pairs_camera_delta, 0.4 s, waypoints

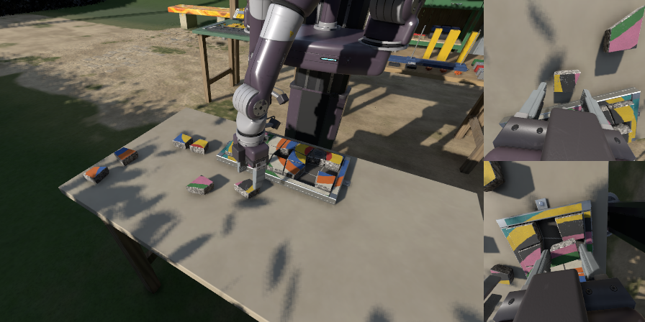R 55 -117 818, 0 77 64, 51 -55 66, 57. L 23 40 659, 1 76 65, -53 -54 65, 68. Base. Camera 1322, -1 -76 -64

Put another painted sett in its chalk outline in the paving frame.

R: position x=+25 y=-5 z=+13 rotation rx=+0.0 ry=+6.4 rz=+4.6 grip=-13 | L: position x=+0 y=+0 z=+0 rotation rx=+0.0 ry=+0.0 rz=+0.1 | base forward=+0 left=+0 turn_left=+0.0
